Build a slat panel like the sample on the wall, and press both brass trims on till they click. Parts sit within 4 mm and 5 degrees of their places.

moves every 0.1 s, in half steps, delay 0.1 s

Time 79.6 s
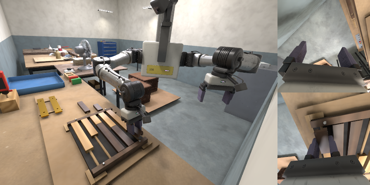C524 R499594358509599489424500435029e449542429 L582558369500600500401500511094e646524418

R497516503
R497514501506500507500
R500516500514500513500
R503514499516500514500
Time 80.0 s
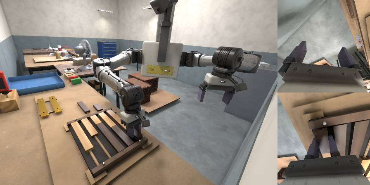C524 R499598358506600493424500435029e452543428 L581558369500600500401500511094e646524418

R502512501513500510500
hold
hold
hold
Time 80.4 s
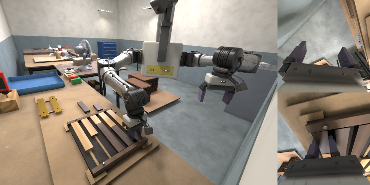C524 R499600358500600500424500435029e456543427 L582558368500600500401500511094e646524418

hold
R499504502500500500510
R499504502500500500507
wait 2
R500502500
